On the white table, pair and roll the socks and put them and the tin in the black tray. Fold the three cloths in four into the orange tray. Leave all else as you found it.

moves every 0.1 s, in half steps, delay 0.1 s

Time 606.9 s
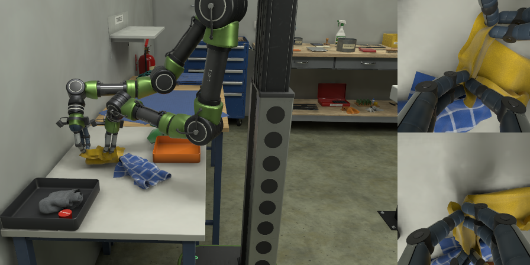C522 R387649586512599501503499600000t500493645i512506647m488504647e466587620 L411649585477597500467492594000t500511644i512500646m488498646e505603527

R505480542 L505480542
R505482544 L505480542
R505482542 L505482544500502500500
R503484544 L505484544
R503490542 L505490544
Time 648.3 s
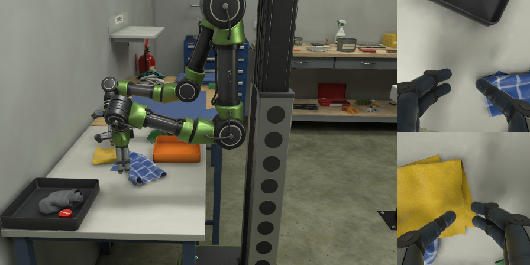C522 R407658626500600500493500600021t500480645i512519646m488519646e491600634 L436642532501600500476500597034t500526645i512475647m488475646e525604521

R500514490500496500500
R500520488500494500500
R502524488
R502524490500496502500
R502522494
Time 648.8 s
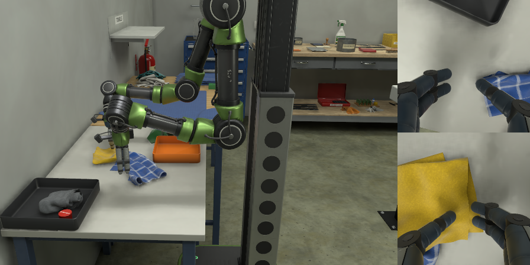C522 R407662624501600500490500600021t500480645i512519646m488519646e490600633 L436642532501600500476500597034t500526645i512475647m488475646e525604521

R502516496
R502510498
hold
hold
hold
hold
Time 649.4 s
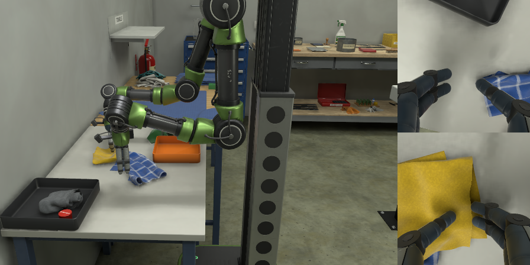C522 R406665623500600500489500599021t500480645i512519646m488519646e490600633 L436642532501600500476500597034t500526645i512475647m488475646e525604521

R502502500
R502506500
R502510500
R502508500
hold
R502504502
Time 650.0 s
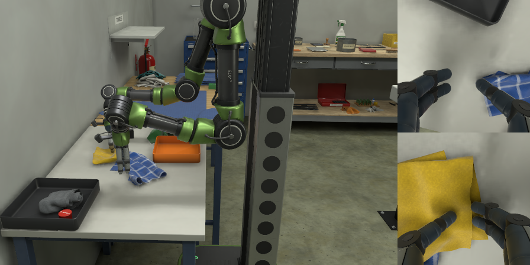C522 R406665623499600500489500599021t500481645i512519646m488519646e490600633 L437642532501600500476500597034t500526645i512475647m488475646e525604521

Rt500498501
hold
Rt500498501
Rt500498501
hold
Rt500498501
R502504500
hold
Rt500504501i500496501m500496501
hold
Rt500504500i500495500m500495500
R502504502t500505500i500494500m500494500
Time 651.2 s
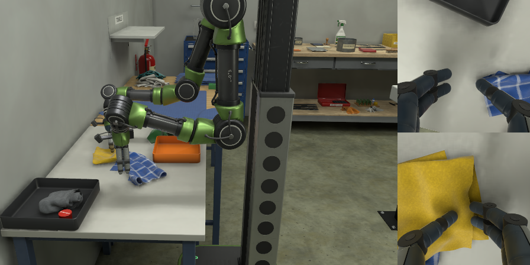C522 R406665623499600500489500599016t500483646i512516647m488516647e490600633 L437642532501600500476500597034t500526645i512475647m488475646e525604521

Rt500505500i500494500m500494500
Ri500494500m500494500
Rt500505500i500494499m500494499
Rt500505500i500494499m500493499
Rt500505500i500494500
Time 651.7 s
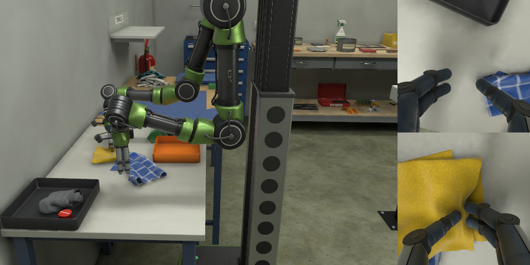C522 R406665623499600500489500599003t500489646i512508647m488509647e490600633 L436642532501600500476500597034t500526645i512475647m488475646e525604521

R504504500500500498500t500499500i500495500m500495500
Ri500494500m500494500
Ri500494499m500493499
R504504500500500500500t500505498i500496498m500496498
Rt500514495i500491495m500491495
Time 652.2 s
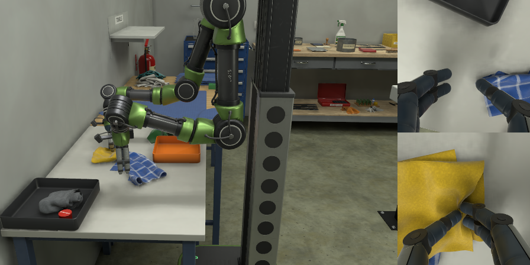C522 R406665623500600500489500599000t500488646i512503648m488504648e490600633 L436642532501600500476500597034t500526645i512475647m488475646e525604521

Rt500522490i500485492m500485492
Rt500522489i500484491m500484491
hold
R502504500
hold
R504504500
hold
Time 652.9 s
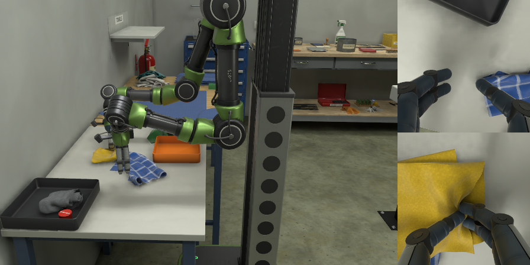C522 R406665623500600500489500599000t500493644i512503646m488504646e490600633 L436642532501600500476500597034t500526645i512475647m488475646e525604521

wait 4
R502506500
hold
hold
hold
R504504500
R504500498
R504494496
R504484492
R504474488
R504466486
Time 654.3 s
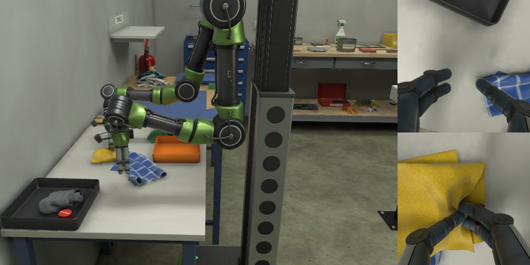C522 R406664623500600500489500599000t500493644i512503646m488504646e491600633 L436642532501600500476500597034t500526645i512475647m488475646e525604521

R504464482500502500500
R504466480
R504466478500504498500
R502466478
R502468476500504500500
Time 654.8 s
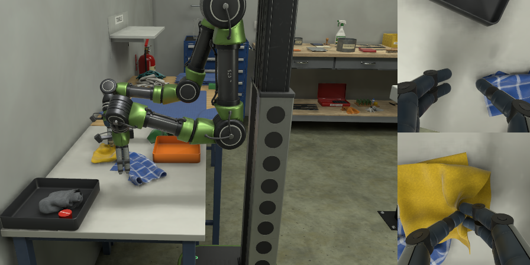C522 R407658619500600500490500600000t500493644i512503646m488504646e491600632 L436642532501600500476500597034t500526645i512475647m488475646e525604521

R502468476
R504470474500504500500
R504470474500504500500
R504472470500504500500
R504474470500504500500
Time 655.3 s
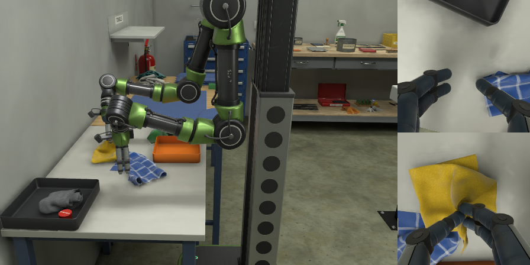C522 R407651614500600500493500600000t500493644i512503646m488504646e492600631 L436642532501600500476500597034t500526645i512475647m488475646e525604521

R501476468500506500500
R501478468
R504480470498506500500
R504482474
R504488482
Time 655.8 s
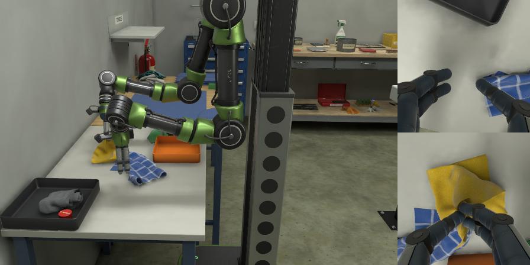C522 R407646607500600500497500600000t500493644i512503646m488504646e492600629 L436642532501600500476500597034t500526645i512475647m488475646e525604521

R502492490500502500500
hold
hold
hold
hold
R502500504
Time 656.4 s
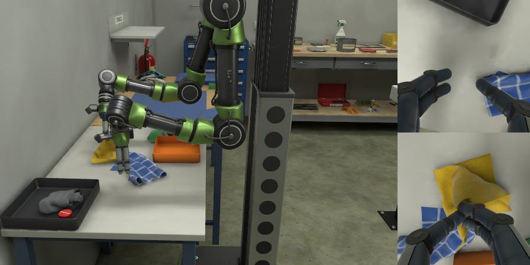C522 R407645605500600500498500600000t500493644i512503646m488504646e492600629 L436642532501600500476500597034t500526645i512475647m488475646e525604521

R500504510500498500500
R500508516
R500512524500496500500
R500516528500494500500
R500516530500494502500
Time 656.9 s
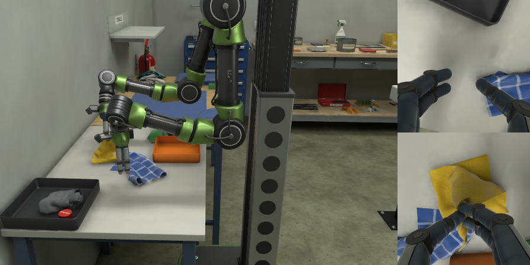C522 R407646608501600500497500600000t500493644i512503646m488504646e492600629 L436642532501600500476500597034t500526645i512475647m488475646e525604521

R501516532500494502500
R501518532
R500520530502496500500
R500522530502496500500
R500522528
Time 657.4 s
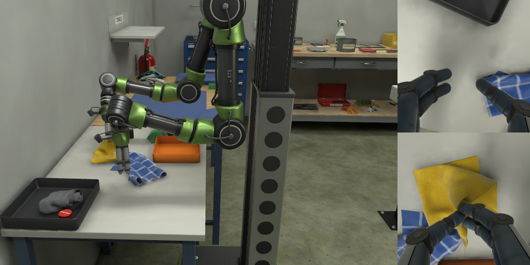C522 R407650614500600500493500600000t500493644i512503646m488504646e492600631 L436642532501600500476500597034t500526645i512475647m488475646e525604521

R502522528500496500500
R502522528
R502522528500496500500
R502524526
R502524524
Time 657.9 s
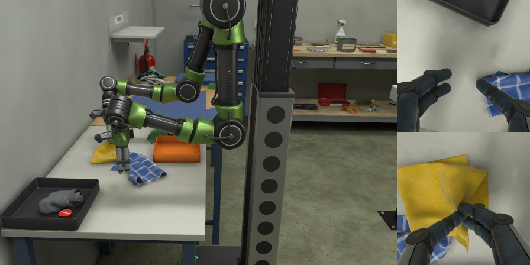C522 R407656621500600500490500599000t500493644i512503646m488504646e491600632 L436642532501600500476500597034t500526645i512475647m488475646e525604521

R502526522
R500528516
R500528508
R502526500
R502522496
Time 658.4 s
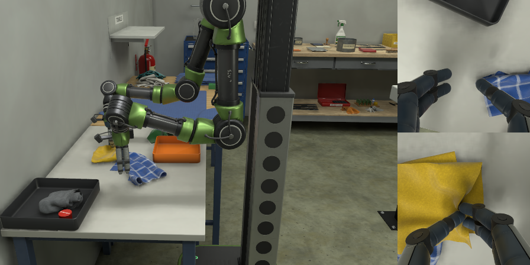C522 R406662624500600500490500599000t500493644i512503646m488504646e490600633 L436642532501600500476500597034t500526645i512475647m488475646e525604521

R502516494
R502510496
hold
hold
hold
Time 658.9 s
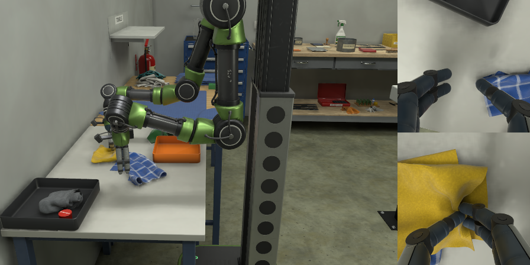C522 R406665623500600500490500599000t500493644i512503646m488504646e490600633 L436642532501600500476500597034t500526645i512475647m488475646e525604521

R502498502500498500500t500518490i500485492
R502498504t500511494i500493495m500492495
R500498506t500496499i500507499m500506499
R500500508t500486501i500517500m500515500
R500500508t500484502i500517501m500517501
R502500508t500487502i500515501
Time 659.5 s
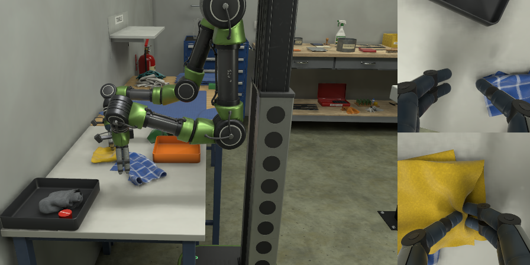C522 R406665624500600500489500599009t500486644i512512646m488512646e490600633 L436642532501600500476500597034t500526645i512475647m488475646e525604521

R502498508t500495501i500507501m500506501
R502498506i500502500
R502498504
hold
hold
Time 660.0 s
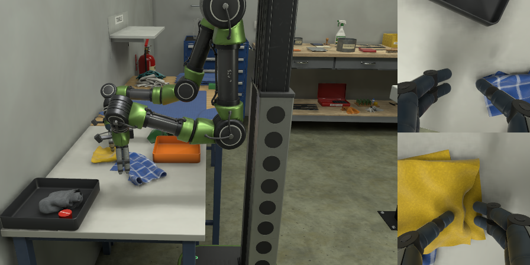C522 R406665626500600500489500599027t500478645i512521647m488521647e490600634 L436642532501600500476500597034t500526645i512475647m488475646e525604521

hold
R502496500
R502490502
R504476504498502502500
R506462510
R508454522498506502500
R513452536500510500500
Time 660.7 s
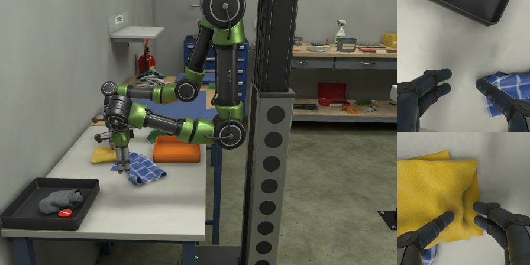C522 R407662626499600500490500599026t500478645i512521647m488521647e491600634 L436642532501600500476500597034t500526645i512475647m488475646e525604521

R519456552500514498500
R523460562500518498500
R523464568500520500500
R523466568500520500500
R523470560500516500500
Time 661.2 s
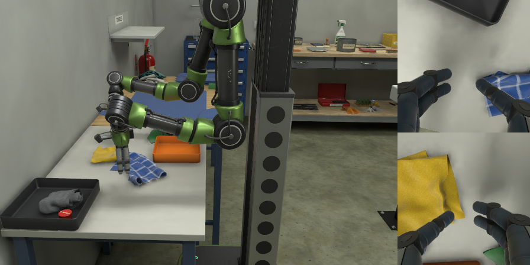C522 R410652637500600499500501600026t500478645i512521647m488521647e494601636 L436642532501600500476500597034t500526645i512475647m488475646e525604521

R521474552502514500500
R515480536502510500500
R508488522
hold
R502498504500502500500
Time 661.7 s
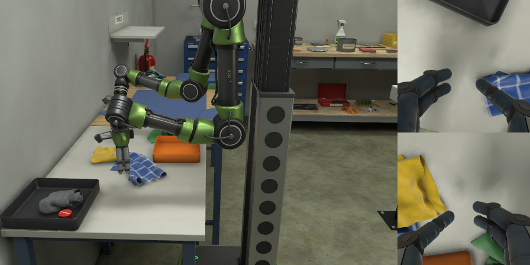C522 R413648647499600500510500600026t500478645i512521647m488521647e497601637 L436642532501600500476500597034t500526645i512475647m488475646e525604521

R502498500
hold
hold
B496500500
B483500500
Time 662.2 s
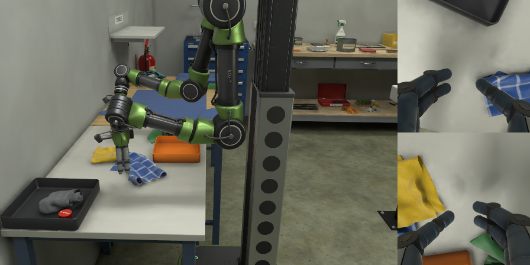C522 R413647647499600500511501599026t500478645i512521647m488521647e498601638 L436642532501600500476500597034t500526645i512475647m488475646e525604521

B467500500
B457500500
B458500500
L506496498500500502500 B467500500
B484500500
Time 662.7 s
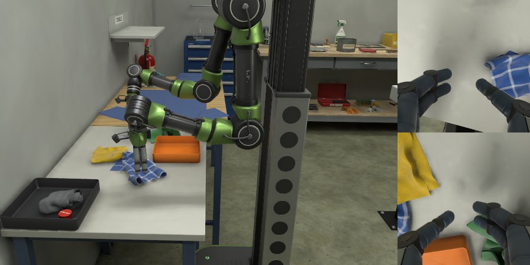C522 R431647647499600500510501599026t500478645i512521647m488521647e514602637 L454642531500600500476500597034t500526645i512475647m488475646e542604520

hold
L482508500
hold
hold
hold
